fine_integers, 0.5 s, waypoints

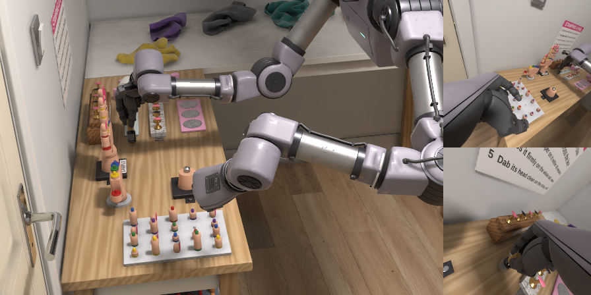R 629 -279 65, 2 -2 -100, 49 -87 3, 6, tips 15 36 124, 21 57 125, 5 58 125, -12 41 58, -27 38 53. L 442 311 182, -29 -67 -69, -96 25 16, 23, tips 15 -20 125, 23 -73 125, 5 -43 74, -11 -40 66, -27 -38 59. Base. Camera 565 1565 949, -9 -88 -47, -99 13 -5
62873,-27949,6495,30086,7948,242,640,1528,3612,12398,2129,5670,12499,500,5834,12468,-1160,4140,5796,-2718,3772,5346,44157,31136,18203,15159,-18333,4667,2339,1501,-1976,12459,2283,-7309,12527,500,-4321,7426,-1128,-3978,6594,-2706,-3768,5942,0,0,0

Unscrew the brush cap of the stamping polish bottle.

62468,-27893,5589,27188,15279,158,0,1728,5812,11498,2029,4570,12099,500,4734,11968,-1166,4277,5551,-2735,3941,5135,44094,31138,18172,15159,-18329,4662,2376,1434,-1959,12375,2278,-7353,12531,500,-4322,7437,-1134,-3977,6604,-2736,-3763,5909,1,-9,-1
